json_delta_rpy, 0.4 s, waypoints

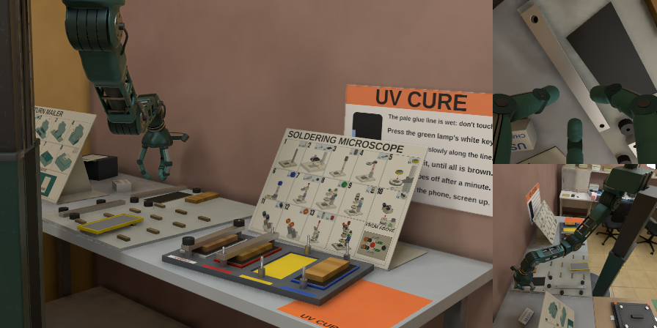R 204 576 72, 0 -1 -100, -36 -93 1, 41, tips 0 -29 152, 24 14 152, -25 14 152. Base. Camera 237 -1385 467, 13 98 -18, 99 -13 2

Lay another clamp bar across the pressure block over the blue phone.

{"arm": {"position": {"x": 2.4, "y": 6.1, "z": -48.4}, "rotation": {"roll": 0.7, "pitch": 0.0, "yaw": -0.3}, "thumb": {"thumb_x": 0.0, "thumb_y": -0.5, "thumb_z": -0.4}, "index": {"index_x": 0.2, "index_y": 0.4, "index_z": 0.1}, "middle": {"middle_x": -0.4, "middle_y": -0.1, "middle_z": 0.1}}}
